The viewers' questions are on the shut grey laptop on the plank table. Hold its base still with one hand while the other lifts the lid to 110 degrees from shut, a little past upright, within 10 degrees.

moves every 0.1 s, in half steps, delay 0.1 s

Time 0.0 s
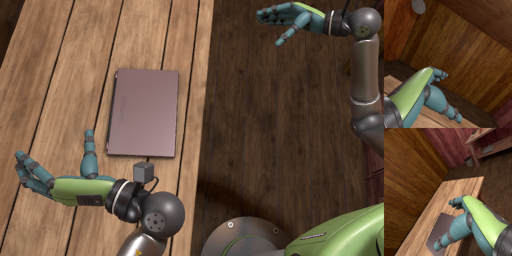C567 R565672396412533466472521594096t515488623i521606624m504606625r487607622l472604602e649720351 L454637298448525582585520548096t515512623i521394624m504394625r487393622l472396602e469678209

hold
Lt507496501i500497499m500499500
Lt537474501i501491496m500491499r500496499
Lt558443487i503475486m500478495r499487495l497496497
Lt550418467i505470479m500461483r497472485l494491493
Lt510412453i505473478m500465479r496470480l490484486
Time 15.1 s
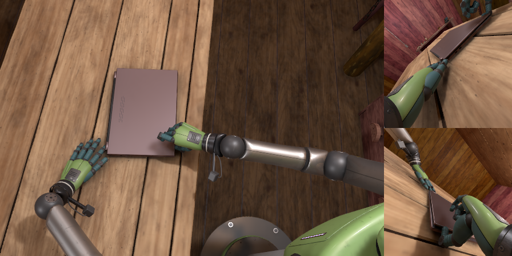C567 R499758345443581516422441521028t517517606i516576607m506544574r490540566l479539560e630739324 L437773323509597524469526408030t556396575i534357597m504345600r482355597l460377585e478712233

R496498499t500502499 L482496502i511496489m500504504
R497498500 L470492496i509498492r500501501
R499498501 L466488486i501494489m499504505
Rt499501499 L471482475i497495490
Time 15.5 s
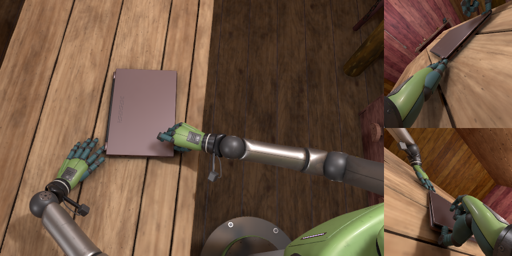C567 R499758344443580516422441521027t518518606i516576607m506544574r490540566l479539560e630739323 L433773323509597523467525409030t556396575i541357595m505346601r483355597l460377585e478711238

Rt498501499 L480484472i490498500m499501501
L490490482i491505509m500498498r500500499
Rt498501499 Li491504509
Rt498501498 Li494503506
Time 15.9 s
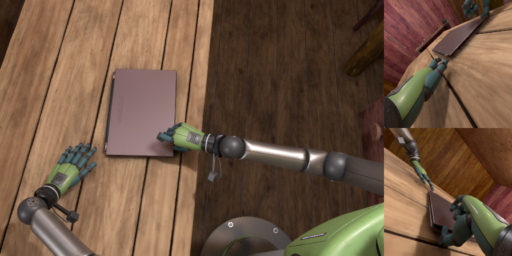C567 R499758344443580516423440522027t517518607i516576607m506544574r490540566l479539560e630739323 L428770318509597523465524409030t556396575i533353591m504348604r483356598l460377585e476709237

Lr500499500
Rt498501498 L501498493
R500498500499500501500 L511490474500498500500
R501496499500500503500 L523484456500496500500e496490412
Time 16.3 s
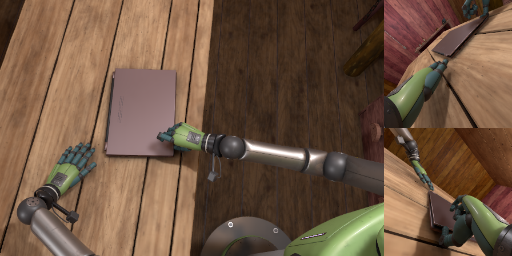C567 R499758345443580516423440522027t516518606i516576607m506544574r490540566l479539560e630739323 L428769317509597523465524409030t556396575i527356597m504347602r482355597l460377585e476709236

R501496499501500504500 L546482447497494500500
R501494499503500506500 L567484448499492499500
R501494499502500507500t499500499 L581488457499492499500
R501494499502498507500 L590492468499492499500
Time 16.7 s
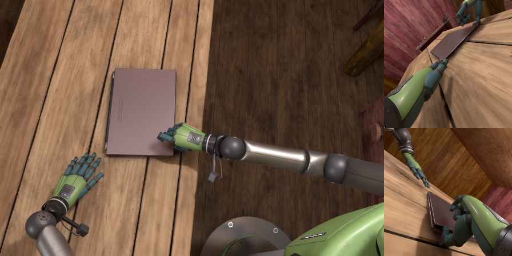C567 R499758344440578517425437521027t516518606i516576607m506544574r490540566l479539560e630740321 L438766307507597522470523408030t556396575i527356597m504347602r482355598l460377585e476705214

R503496500500498506500 L597496478499490499500
R503496500500500506500t500501498 L599500485499490499500e498440448
R501496499503500506500 L599502490499492499500
R501496499503500506500 L599504496499492499500
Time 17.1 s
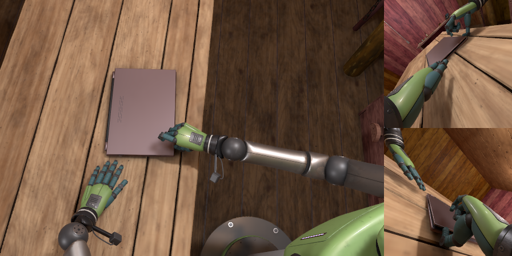C567 R499757344436575517428434520028t515517607i516576607m506544574r490540566l479539560e631741320 L456765302506598521476522405030t556396575i527356597m504347602r482355598l460377585e477693197

R501496499500500506500t501501498 L600506500497492500500
R501496499500498506500 L592506503497492500500
L572504503500492500500
L562506502501494499500
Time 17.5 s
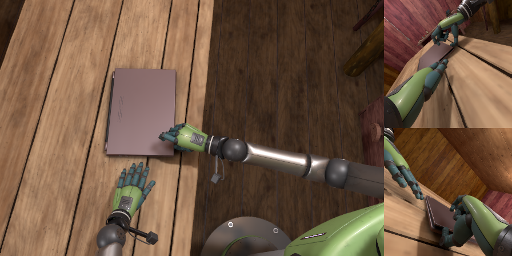C567 R499757344432571518431430519028t515517607i516576607m506544574r490540566l479539560e632742319 L479766301504598519482519403030t556396575i527356597m504347602r482355598l460377585e474682196

Rt501502497 L557506502500496497500
R501498499501500501500 L559508505499496499500
L564512509499494499500
L555512512499494499500
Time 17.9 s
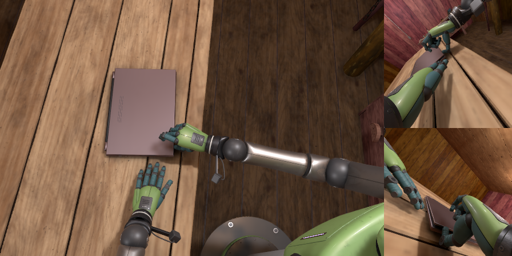C567 R499757344432571518432429518027t516518606i516576607m506544574r490540566l479539560e632742319 L493768302504598519486520403030t556396575i527356597m504347602r482355598l460377585e476687195

L543510514500496500500
Rt500500498 L526506511
R500498500
L501500501
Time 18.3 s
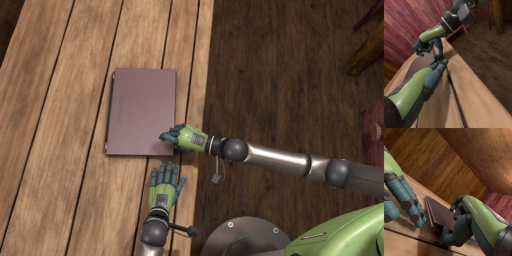C567 R499757344432571519432429518027t516518606i516576607m506544574r490540566l479539560e632742318 L502770304504598519490519402030t556396575i527356597m504347602r482355598l460377585e483700193

hold
Rt500499498
L494498503
L485494510
L485494516
